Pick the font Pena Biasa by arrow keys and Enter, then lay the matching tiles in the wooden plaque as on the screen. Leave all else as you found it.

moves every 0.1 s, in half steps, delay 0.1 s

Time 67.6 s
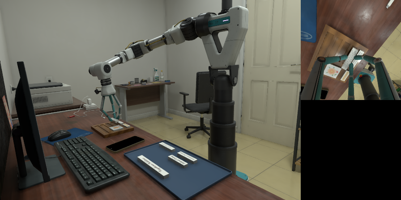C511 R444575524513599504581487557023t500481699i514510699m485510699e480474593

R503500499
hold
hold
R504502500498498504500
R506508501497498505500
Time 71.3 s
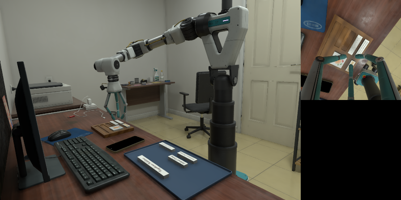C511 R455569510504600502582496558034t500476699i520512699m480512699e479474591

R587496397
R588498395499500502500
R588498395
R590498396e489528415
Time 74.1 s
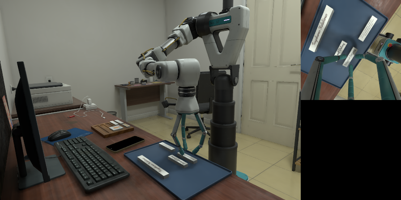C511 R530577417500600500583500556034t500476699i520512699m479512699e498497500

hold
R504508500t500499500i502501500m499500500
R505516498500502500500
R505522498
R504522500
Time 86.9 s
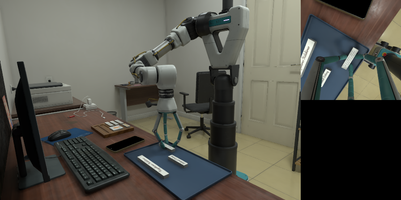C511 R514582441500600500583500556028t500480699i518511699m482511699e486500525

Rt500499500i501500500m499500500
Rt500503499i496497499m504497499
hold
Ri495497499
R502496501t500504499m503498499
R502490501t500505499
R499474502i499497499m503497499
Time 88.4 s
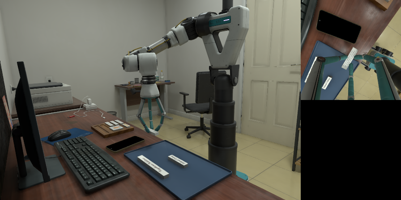C511 R494569459503600501583497556025t500480699i515510699m484509699e477490546

R402498587i497498499m503498499
R402498587502500496500
R402496587502500496500
R402496587502500496500
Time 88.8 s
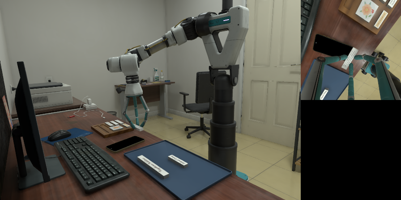C511 R477569474506600501582494557025t500480699i515510699m485510699e475486561

R402496587502498496500
R402496587502498496500
R402496587502498496500
R402498587502500496500
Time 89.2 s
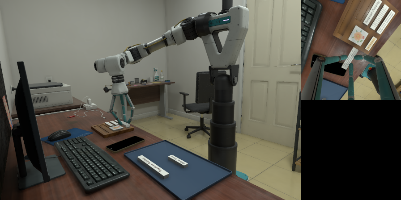C511 R460568489509600502581492557025t500480699i515510699m485510699e476481573

R402498587502500496500
R403498585i498496499m502497499
R406500584502500496500
R416506576i497497499m503497499
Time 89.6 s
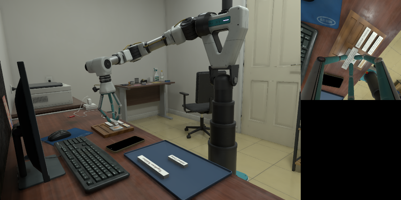C511 R443569504511599503581489557025t500480699i515509699m485510699e476478580

R428512566503498499500
R447520548
R464526534
R483526518500500500500
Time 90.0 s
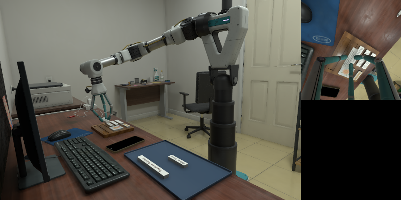C511 R432572514512599504581488558024t500480699i515510699m485510699e477478581

R495520506
R502512501
R503506499
hold
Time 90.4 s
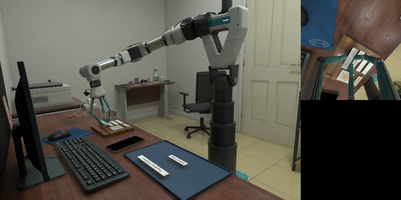C511 R432575515513599504581488558024t500480699i515510699m485510699e477479580

hold
hold
R504502500499500502500
R506506501498502504500e500498504
R506510501
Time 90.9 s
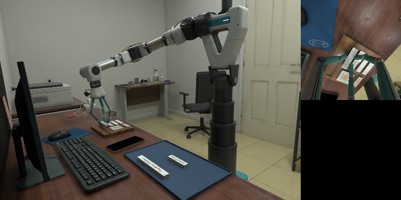C511 R432576515512599503581488558024t500480699i515510699m485510699e477480580

R504508500
R503504499
R501500498
R502500501500500504500
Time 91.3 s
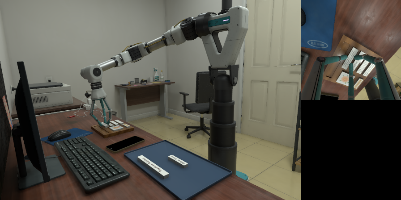C511 R432578515511599503581489557024t500480699i515510699m485510699e477479580

R503500499499500506500
R506502501500500509500
R506502501500500509500
hold
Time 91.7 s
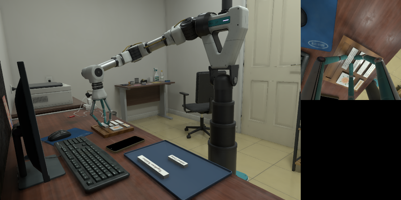C511 R432579515507600503582493557024t500480699i515510699m485510699e477479582

hold
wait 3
R502498501t500502500i499499500m501499500
Rt500501500i500501500m500501500
Rt500499500i501501500m499500500
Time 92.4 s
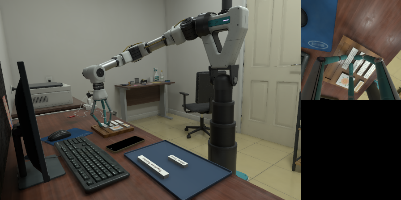C511 R431579515506600503582494557025t500480699i515510699m485510699e477479582

Rt500498500i502501500m498500500
Rt500497500i502501500m498500500
hold
Ri502501500
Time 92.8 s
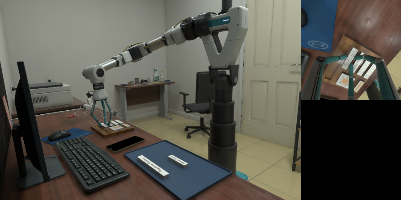C511 R431579515506600503582494557028t500478699i516511698m483511699e477479582

hold
R503496499i502501500
R503494499
R503490499t500499500
R503486499t500501500
R504476495t500501500
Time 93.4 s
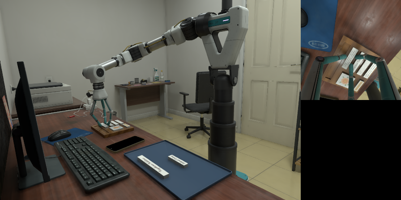C511 R431578515506600503582494557030t500477699i518512698m483511699e477479583

R510462489i501500501m498501500
R521452468t500499500
R539450439499500502500i502500500m498501500
R558460412i501500500
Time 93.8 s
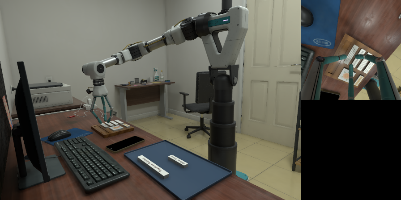C511 R434572511505600503582494557033t500477699i519512699m481512699e477477582

R569474393499500502500
R573484386
R574492384499500502500
R575496385
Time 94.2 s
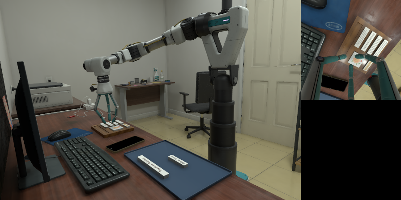C511 R445568492504600502582495557034t500477699i520512699m480512699e475480572

R575498385499502502500
R576498383499502502500
R576498383
R574496384
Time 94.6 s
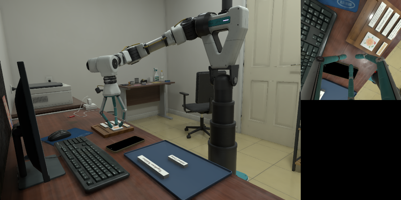C511 R456569474503600502582496557034t500477699i520512699m480512699e474483561

R574496384498500504500
R574498384
R575498385
R575498385497500501500
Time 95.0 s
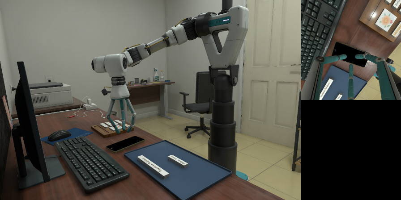C511 R470569451502600502582497557034t500477699i520512699m480512699e476487538

R575496385
R575498385498502504500
R575498385
R574500384
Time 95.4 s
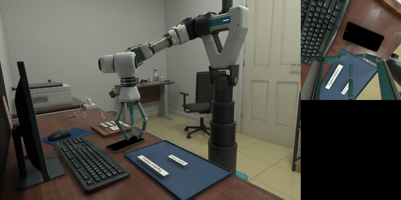C511 R482569431501600501583498556034t500477699i520512699m480512699e482488519

R573502386
R569506393497500503500
R564514404
R551520424
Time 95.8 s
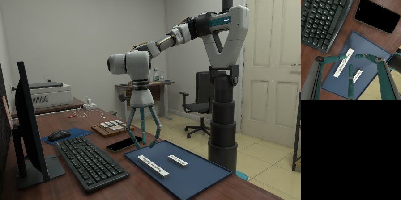C511 R494570412500600501583499556034t500477699i520512699m480512699e492487501

R536528446
R521530470
R510528487
R504520495
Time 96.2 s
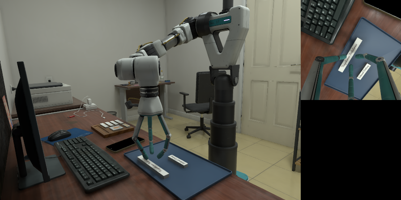C511 R498575405500600500583500556034t500477699i520512699m480512699e498488493

hold
R502504501
hold
hold
